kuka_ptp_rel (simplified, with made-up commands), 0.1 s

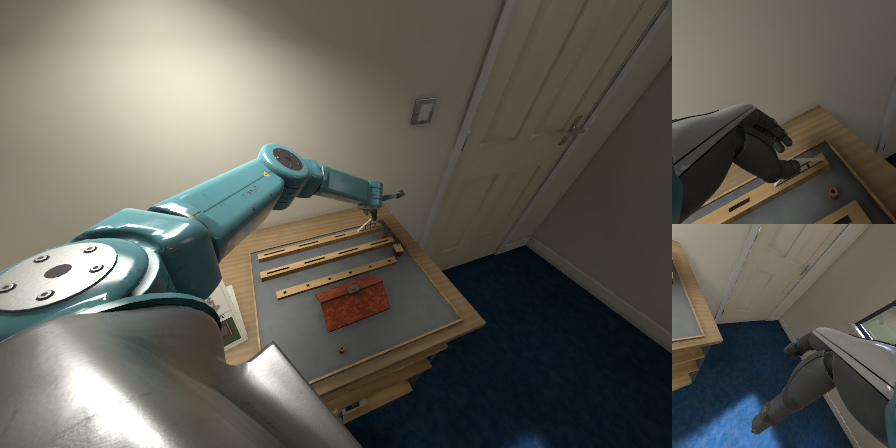R joints 76 52 -58 134 -123 100 -111, 429 -200 308, 0 0 -100, 100 0 0, 96, tips 15 -12 123, 21 106 124, 4 106 125. L joints 87 34 -119 54 52 -46 122, 670 406 94, 33 -12 -94, -45 -89 -4, 24, tips 15 -28 124, 21 -66 125, 4 -66 125. Torso joints 374. Base. Head 43 41. Camera 108 57 618, 55 51 -66, 68 -73 0

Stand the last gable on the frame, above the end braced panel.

R: PTP_REL {A1 0.00, A2 -0.01, A3 -0.01, A4 -0.05, A5 -0.01, A6 -0.02, A7 -0.03}
L: PTP_REL {A1 -1.06, A2 -0.49, A3 0.16, A4 -1.18, A5 -0.31, A6 0.72, A7 0.20}
